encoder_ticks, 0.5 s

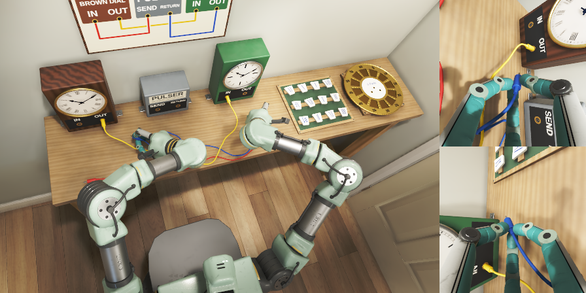R joints 143 42 -126 109 -139 107 64, 560 -359 72, 59 -51 -63, -47 41 -78, 5, tips 0 -15 146, 8 4 146, -7 3 146. L joints 134 4 -113 94 -141 128 74, 558 92 74, 61 58 -54, 39 38 84, 7, tips 0 20 146, 6 -4 145, -6 -3 145. Torso joints 56. Base. Camera 87 99 995, 37 -26 -89, -30 -94 14
3672,2529,618,3289,463,3264,2772,5,0,-15,146,8,4,146,-7,3,146,3569,2089,759,3115,442,3503,2893,7,0,20,146,6,-4,145,-6,-3,145,56,0,0,2048

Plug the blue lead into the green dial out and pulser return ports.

3661,2674,664,3407,413,3072,2691,0,0,-10,144,1,0,143,0,0,142,3533,2057,846,3162,387,3360,2885,0,0,13,143,-2,1,140,2,2,140,56,0,0,2048
